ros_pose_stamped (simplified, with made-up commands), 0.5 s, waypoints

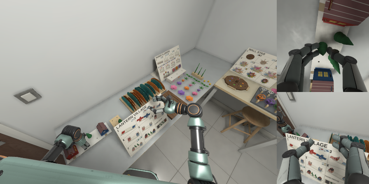R 507 -29 342, 35 85 -39, 92 -38 0, 50, tips 0 -34 146, 12 33 146, -12 33 147. L 286 419 65, 0 6 -100, 57 82 5, 17, tips 0 18 145, 12 -17 146, -12 -16 147. Base. Camera 128 11 895, 64 8 -77, 13 -99 0
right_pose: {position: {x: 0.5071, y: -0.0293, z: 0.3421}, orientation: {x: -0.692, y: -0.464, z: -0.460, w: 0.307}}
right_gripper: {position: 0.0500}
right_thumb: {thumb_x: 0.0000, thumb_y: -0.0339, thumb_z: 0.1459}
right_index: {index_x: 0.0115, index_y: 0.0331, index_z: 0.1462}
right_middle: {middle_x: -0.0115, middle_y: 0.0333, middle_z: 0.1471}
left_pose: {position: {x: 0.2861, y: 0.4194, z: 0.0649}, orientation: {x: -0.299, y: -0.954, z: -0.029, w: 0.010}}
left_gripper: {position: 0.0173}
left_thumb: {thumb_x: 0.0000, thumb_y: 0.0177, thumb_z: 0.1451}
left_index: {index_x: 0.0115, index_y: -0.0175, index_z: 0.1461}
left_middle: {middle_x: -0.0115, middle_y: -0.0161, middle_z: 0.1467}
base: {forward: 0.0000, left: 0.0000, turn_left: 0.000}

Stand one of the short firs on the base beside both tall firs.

right_pose: {position: {x: 0.5074, y: -0.0292, z: 0.3419}, orientation: {x: -0.692, y: -0.464, z: -0.461, w: 0.307}}
right_gripper: {position: 0.0497}
right_index: {index_x: 0.0115, index_y: 0.0332, index_z: 0.1462}
right_middle: {middle_x: -0.0115, middle_y: 0.0332, middle_z: 0.1472}
left_pose: {position: {x: 0.2867, y: 0.4209, z: 0.0600}, orientation: {x: -0.299, y: -0.954, z: -0.029, w: 0.010}}
left_gripper: {position: 0.0028}
left_thumb: {thumb_x: 0.0000, thumb_y: 0.0092, thumb_z: 0.1420}
left_index: {index_x: 0.0115, index_y: -0.0122, index_z: 0.1447}
left_middle: {middle_x: -0.0115, middle_y: -0.0095, middle_z: 0.1440}
base: {forward: 0.0000, left: -0.0001, turn_left: -0.001}
